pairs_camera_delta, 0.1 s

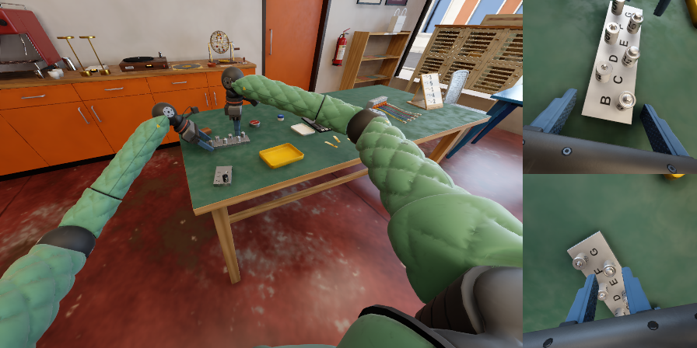R -107 -197 814, 0 76 65, 3 65 -76, 32. L -239 -139 825, 63 43 64, 32 61 -72, 84. Camera 1298, 0 -76 -65

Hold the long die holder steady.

R: position x=-1 y=+0 z=+0 | L: position x=+0 y=+0 z=+0
